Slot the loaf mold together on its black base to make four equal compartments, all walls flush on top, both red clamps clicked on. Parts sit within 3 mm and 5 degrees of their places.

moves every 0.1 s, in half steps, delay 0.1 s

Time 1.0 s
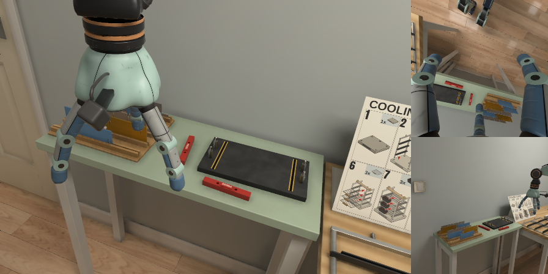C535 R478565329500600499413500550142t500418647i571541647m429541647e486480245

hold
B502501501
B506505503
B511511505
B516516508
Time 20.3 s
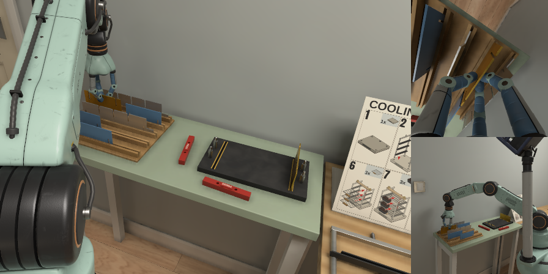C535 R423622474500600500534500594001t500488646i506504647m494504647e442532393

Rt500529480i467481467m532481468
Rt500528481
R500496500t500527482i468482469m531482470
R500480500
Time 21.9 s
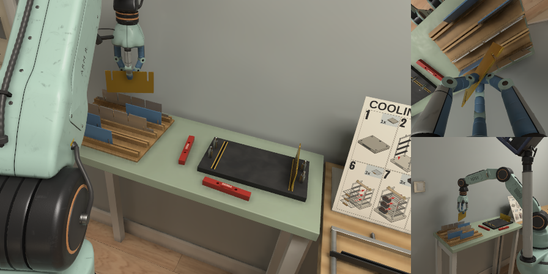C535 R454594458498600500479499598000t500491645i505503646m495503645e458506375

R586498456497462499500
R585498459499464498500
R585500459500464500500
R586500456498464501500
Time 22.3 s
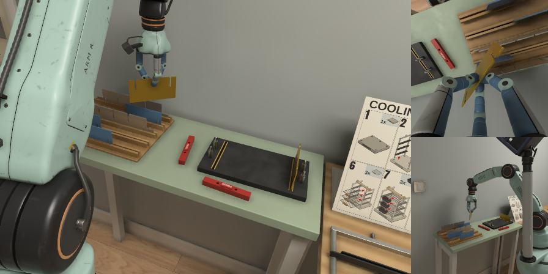C535 R472594449497600499452499588000t500491645i505503646m495503645e465501368

R586500456497464499500
R583498460497464499500
R585500459497464499500
R584500457500466500500
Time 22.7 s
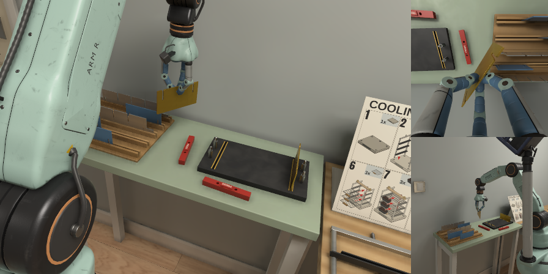C535 R491594439497600497430500572000t500491645i505503646m495503645e471499364

R584500457500464500500
R584502457497464499500
R580512459497464499500
R571536464497464499500
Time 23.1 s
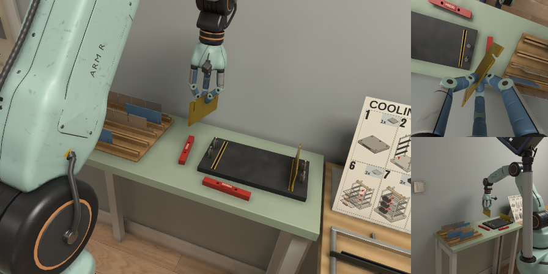C535 R510595430497600496413499550000t500491645i505503646m495503645e477498361

R561560469497466499500
R542578481499476498500
R524586490499484498500
R509568495
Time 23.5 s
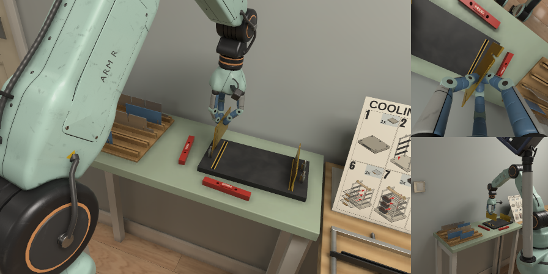C535 R519611425498600495405500532000t500491645i505503646m495503645e483503365

R502548499
R500522500502500499500
R500506500
hold
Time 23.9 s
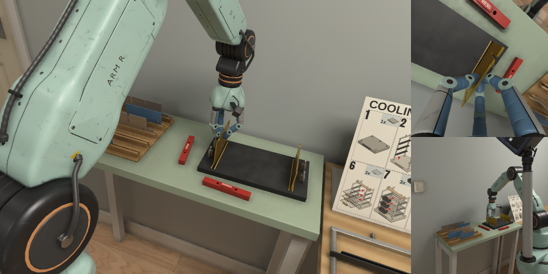C535 R520618425498600495405500531000t500491645i505503646m495503645e484505367

hold
R500504500
R499510498499502503500
R499512498
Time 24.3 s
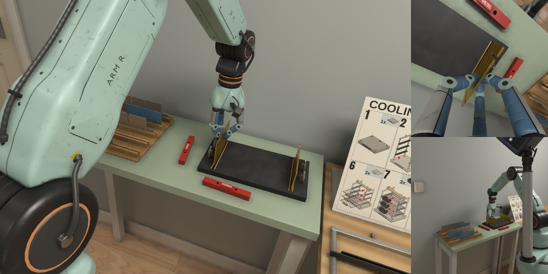C535 R520619425497600495405499532000t500491645i505503646m495503645e485506367

R500510500
R501506502
R502504504
R501506502502500499500
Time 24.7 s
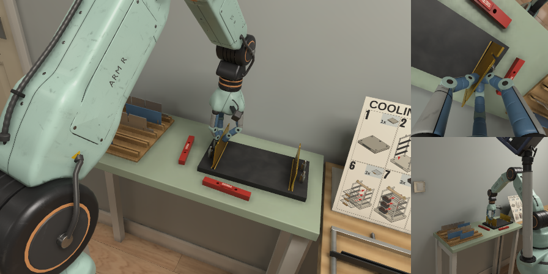C535 R520620425497600495405499532000t500491645i505503646m495503645e485507368

R499508498504500498500
R497510495506500499500
R499510494508500498500
R500506496
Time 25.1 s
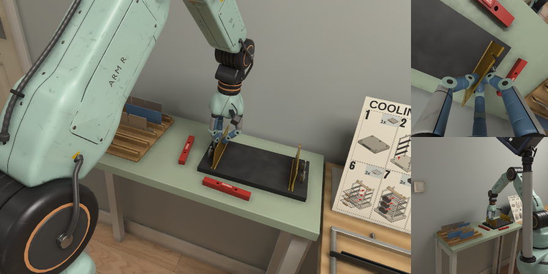C535 R520623425498600499405499532000t500491645i505503646m495503645e485506367

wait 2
Rt500520488i475485479m524485479
Rt500507496i490494494m509494494
R500498500t500499500i501500500m499500500
Rt500497500i503501500m498501500
Rt500496500i504502500m496502500
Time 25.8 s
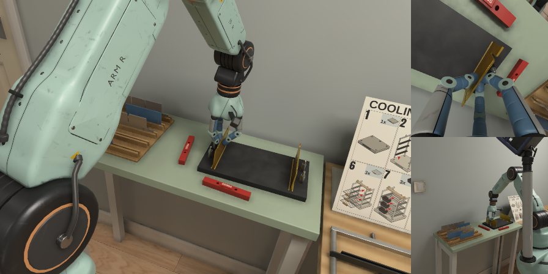C535 R520623424498600500405499532002t500488646i507504646m494504646e485506367

Rt500491500i508505500m492505500
Rt500491500i508504500m491505500
Rt500497500
hold
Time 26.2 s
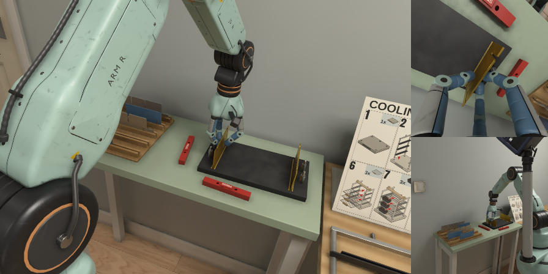C535 R520623424498600500405499532020t500479646i514508646m486509646e485506367

Rm498500501
hold
Rt500500501
R498498501
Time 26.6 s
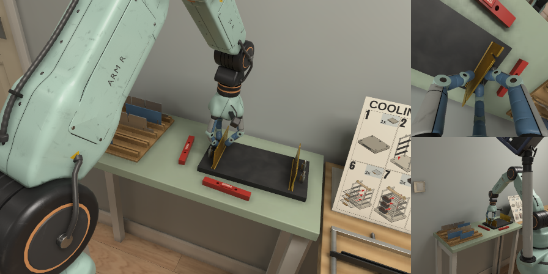C535 R520623424498600500405499532022t500481646i516509646m483509647e485506367

R496484502
R495464503
R487442505500506500500
R475430508500516500500
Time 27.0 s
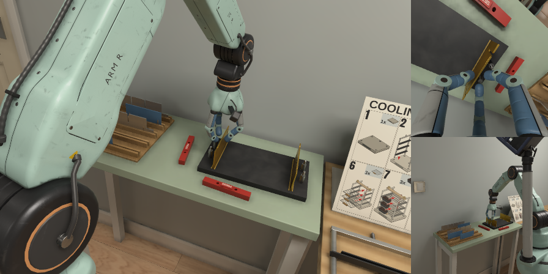C535 R518615425499600500406499534022t500481647i516509646m483509647e482502364

R460446514500526500500
R446466521500534500500
R440486524500536500500
R436494524500538500500
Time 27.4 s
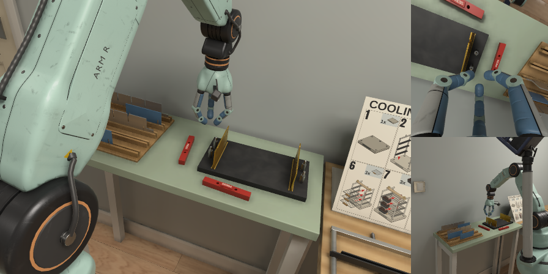C535 R507607429499600500416499555022t500481647i516509646m483509647e476499362

R436498524500538500500
R436500524501536502500
R436500524501536502500
R436500524500538500500
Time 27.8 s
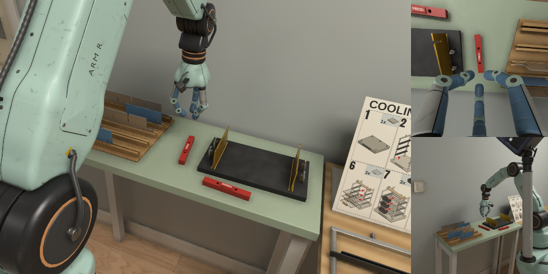C535 R493606434500600501435499576022t500481647i516509646m483509647e471498363

R437500526500538500500
R437500526501536502500
R438500523501536502500
R438500523501536502500
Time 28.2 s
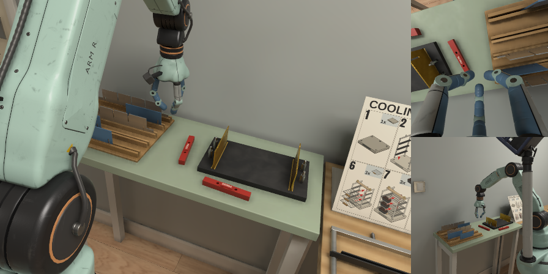C535 R479606440500600500459500591022t500481647i516509646m483509647e466499366

R436500524501536502500
R436502524500536500500
R436502524500538500500
R435500526501538502500
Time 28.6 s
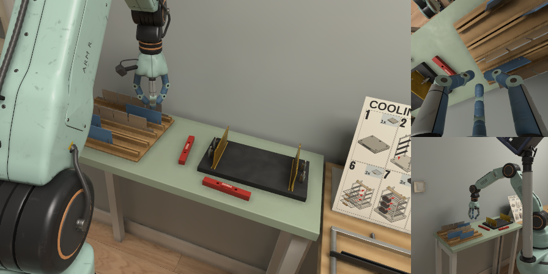C535 R465607445501600500487500599022t500481647i516509646m483509647e461501369

R436500524499536503500
R436500524501536502500
R434500525500538500500
R434504525500538500500
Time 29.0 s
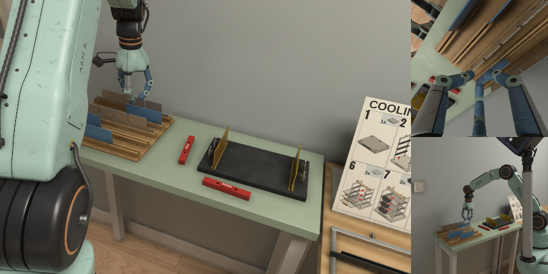C535 R450607450500600500515500599022t500481647i516509646m483509647e456504373

R433516527501532502500
R432528526501524502500
R451536518501514502500
R477538507500506500500
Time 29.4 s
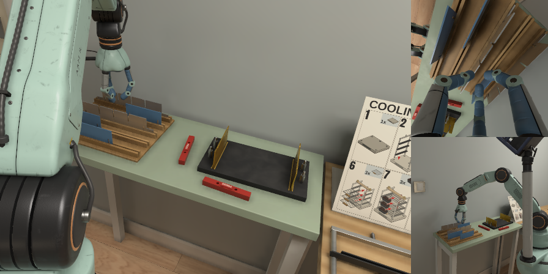C535 R437612455500600500533500594022t500481647i516509646m483509647e450510379

R494524501
R500508500
hold
hold
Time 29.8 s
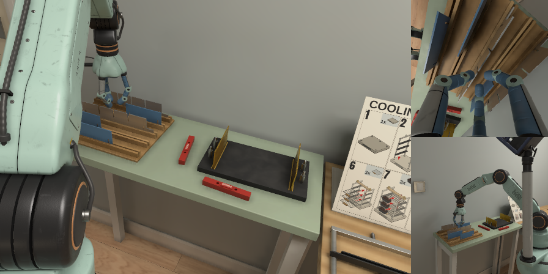C535 R436615456500600500534500594022t500481647i516509646m483509647e450511380

R500512500
R502522499
R502528499
R500530500
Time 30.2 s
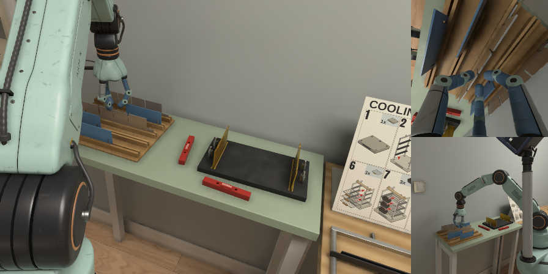C535 R437619455500600500534500594022t500481647i516509646m483509647e450513381

R500528500
R500524500t500506500i496498501m505498500
R499516498
Rt500506500i496498500m505497500
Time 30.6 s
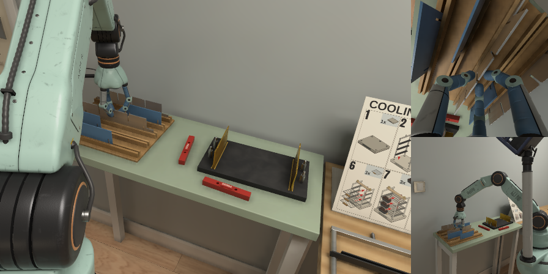C535 R437624455500600500534500594015t500485647i514508647m486508647e449515383

R499502498t500506500i495497500m505497500
Rt500506500i495497500m505497500
Rt500506500i495497500m505497500
Rt500500499i499499499m506496499
